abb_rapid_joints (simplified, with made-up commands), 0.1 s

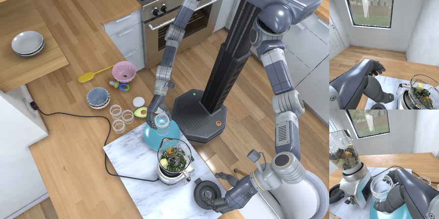R joints -14 35 -32 66 19 -38 60, 564 190 199, 0 74 -67, 100 -1 0, 68, tips 18 6 124, 21 88 125, 3 90 126, -13 88 122, -28 84 109. L joints 62 83 -46 38 85 -72 7, 614 555 437, 28 -54 -79, -89 -46 0, 70, tips 15 -4 125, 21 -89 125, 4 -89 126, -13 -90 121, -27 -92 108. Torso joints 831. Camera 821 534 1210, -27 -35 -90, -83 56 3
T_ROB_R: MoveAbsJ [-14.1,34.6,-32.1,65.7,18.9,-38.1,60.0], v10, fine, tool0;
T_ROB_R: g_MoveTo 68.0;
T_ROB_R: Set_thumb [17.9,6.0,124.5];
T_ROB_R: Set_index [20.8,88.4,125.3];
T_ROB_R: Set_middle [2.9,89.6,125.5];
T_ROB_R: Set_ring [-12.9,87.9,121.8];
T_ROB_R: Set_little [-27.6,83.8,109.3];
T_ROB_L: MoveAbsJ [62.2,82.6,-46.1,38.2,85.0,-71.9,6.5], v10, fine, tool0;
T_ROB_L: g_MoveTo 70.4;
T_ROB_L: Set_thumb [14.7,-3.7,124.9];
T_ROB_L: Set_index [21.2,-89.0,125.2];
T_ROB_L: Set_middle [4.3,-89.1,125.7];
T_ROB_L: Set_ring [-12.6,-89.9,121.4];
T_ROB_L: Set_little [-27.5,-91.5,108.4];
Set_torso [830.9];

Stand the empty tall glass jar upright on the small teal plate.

T_ROB_R: MoveAbsJ [-14.7,32.8,-32.4,60.4,19.9,-31.6,57.7], v300, fine, tool0;
T_ROB_R: g_MoveTo 53.1;
T_ROB_R: Set_thumb [19.1,40.8,118.5];
T_ROB_R: Set_index [21.0,69.4,124.3];
T_ROB_R: Set_middle [4.6,79.7,124.4];
T_ROB_R: Set_ring [-12.6,84.5,121.5];
T_ROB_L: MoveAbsJ [62.2,82.6,-46.1,38.2,84.9,-71.8,6.5], v10, fine, tool0;
T_ROB_L: g_MoveTo 70.1;
T_ROB_L: Set_thumb [14.8,-3.8,124.9];
T_ROB_L: Set_index [21.1,-88.6,125.4];
T_ROB_L: Set_middle [4.3,-89.3,125.7];
T_ROB_L: Set_ring [-12.5,-89.6,121.2];
T_ROB_L: Set_little [-27.1,-91.8,108.4];
